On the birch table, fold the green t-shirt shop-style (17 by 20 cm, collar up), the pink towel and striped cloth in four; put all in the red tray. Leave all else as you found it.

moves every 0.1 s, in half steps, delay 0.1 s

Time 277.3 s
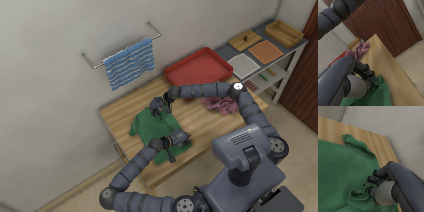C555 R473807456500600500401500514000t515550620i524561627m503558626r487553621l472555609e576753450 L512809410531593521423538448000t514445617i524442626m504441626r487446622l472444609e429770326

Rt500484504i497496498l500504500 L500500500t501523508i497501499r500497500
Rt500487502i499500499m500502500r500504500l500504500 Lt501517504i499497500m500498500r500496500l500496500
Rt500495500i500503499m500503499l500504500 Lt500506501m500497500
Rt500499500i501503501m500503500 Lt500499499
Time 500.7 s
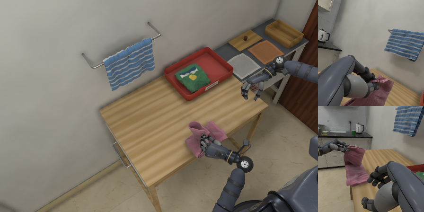C555 R598772455478579443403474501035t515522624i521572625m504572625r487572622l472574610e690734434 L536778403463536586587546518000t520460625i522445627m507451625r487453622l472451609e538805303

L529506522472522511500
L529508524470520511500e482490520
L529510524470518511500e487490526
L531512525472514513500e496492530
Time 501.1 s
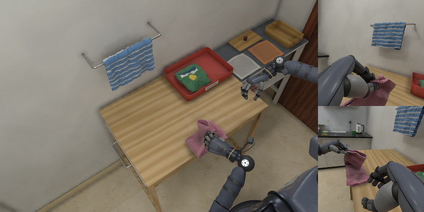C555 R598772455478579443403474501035t515522624i521572625m504572625r487572622l472574610e690734434 L543781409472553580583556493000t520460625i522445627m507451625r487453622l472451609e535803307

L531514525473510516500
L531516525476506519500
L531520523480502522500
L529520522484500521500
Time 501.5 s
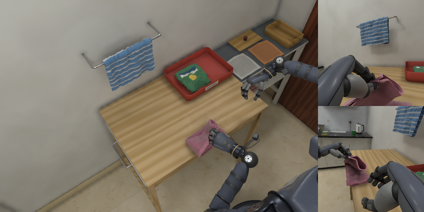C555 R598772455478579443403474501035t515522624i521572625m504572625r487572622l472574610e690734434 L549784413467560573575564481000t520460625i521445627m507451625r487453622l472451609e537802314

L526522519488500515500
L522524518489500512500
L521524516491500510500
L519524515491500510500
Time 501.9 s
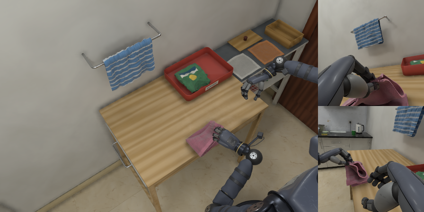C555 R598772455478579443403474501035t515522624i521572625m504572625r487572622l472574610e690734434 L554790417460562567568569476000t520460625i521445627m507451625r487453622l472451609e541803318

L517524513491500510500
L515526512491500510500
L513524512491500510500
L512524509491500510500
